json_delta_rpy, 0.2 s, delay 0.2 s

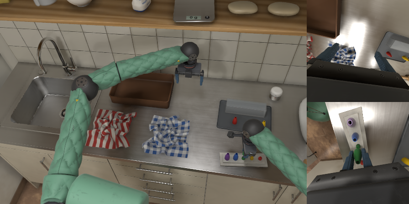R 579 -438 81, 0 1 -100, 99 12 0, 24. L 875 -136 219, 0 0 -100, 0 -100 0, 110. Base. Camera -120 -258 1351, 58 20 -79, 20 -98 -10

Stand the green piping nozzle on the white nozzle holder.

{"right": {"position": {"x": 0.3, "y": 0.0, "z": -15.2}, "grip": 0.18}, "left": {"position": {"x": 0.4, "y": -0.3, "z": -0.3}}}
